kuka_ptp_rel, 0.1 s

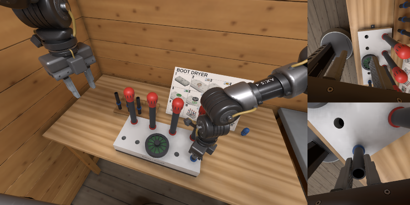R joints 100 15 -118 127 -64 -7 -40, 384 -134 140, 0 0 -100, 84 -54 0, 21. L joints 144 38 -118 125 -73 38 54, 410 268 424, 0 0 -100, 87 -49 0, 44. Torso joints 817. Base. Camera 130 12 693, 68 10 -73, 14 -99 0

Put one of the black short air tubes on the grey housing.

R: PTP_REL {A1 -0.34, A2 -0.06, A3 -0.12, A4 -0.19, A5 0.03, A6 -0.30, A7 -0.13}
R: GRIP(0.0)
L: PTP_REL {A1 -0.01, A2 0.02, A3 -0.03, A4 -0.03, A5 -0.01, A6 -0.01, A7 -0.06}
